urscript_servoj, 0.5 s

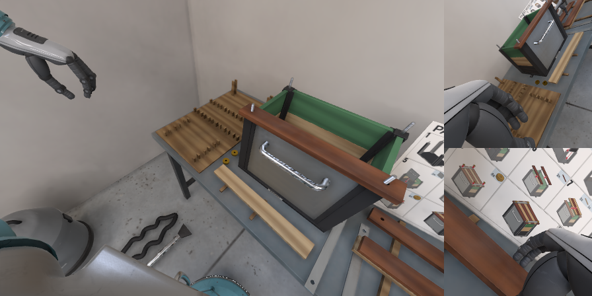R joints 60 89 -87 104 31 -36 82, 431 -534 21, 0 0 -100, 88 -47 0, 63, tips 15 8 125, 24 86 125, 7 86 125. L joints 131 93 -93 90 117 -92 -46, 401 497 341, 0 0 -100, -64 77 0, 22, tips 15 -28 124, 24 -65 125, 6 -65 125. Torso joints 236. Base. Head 20 49. Camera 171 27 559, 62 23 -75, 35 -94 0
servoj([1.0432, 1.5593, -1.5114, 1.8168, 0.5442, -0.6319, 1.4231]) # right
rq_move(87) # right
set_thumb([0.015, 0.008, 0.125]) # right
set_index([0.024, 0.086, 0.125]) # right
set_middle([0.007, 0.086, 0.125]) # right
servoj([2.2914, 1.6282, -1.6281, 1.5745, 2.0453, -1.6124, -0.8005]) # left
rq_move(196) # left
set_thumb([0.015, -0.028, 0.124]) # left
set_index([0.024, -0.065, 0.125]) # left
set_middle([0.006, -0.065, 0.125]) # left
set_torso([0.236])
set_base([0.000, 0.000, 0.0000])
set_head([0.3531, 0.8502])

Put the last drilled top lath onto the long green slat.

servoj([1.0353, 1.5495, -1.5158, 1.8060, 0.5269, -0.6253, 1.4390]) # right
rq_move(111) # right
set_thumb([0.015, 0.012, 0.125]) # right
set_index([0.024, 0.081, 0.125]) # right
set_middle([0.007, 0.081, 0.125]) # right
rq_move(194) # left
set_thumb([0.016, -0.027, 0.124]) # left
set_base([0.000, 0.000, -0.0002])
set_head([0.3512, 0.8506])
